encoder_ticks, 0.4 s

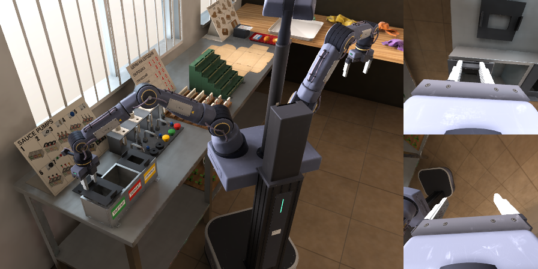R joints 42 -6 -20 87 -11 80 -62, 181 -566 377, 0 0 -100, 0 -100 0, 110. L joints 80 42 -28 53 23 69 -59, 31 781 154, 0 0 -100, 71 -71 0, 39. Torso joints 579. Base. Camera -1102 655 1232, 75 -24 -62, -30 -95 0
2523,1985,1822,3042,1919,2961,1346,110,2962,2524,1727,2655,2312,2830,1380,39,579,0,0,2048

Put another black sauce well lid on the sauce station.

2523,1985,1821,3042,1919,2961,1346,110,2959,2534,1726,2655,2309,2826,1384,28,579,0,0,2048
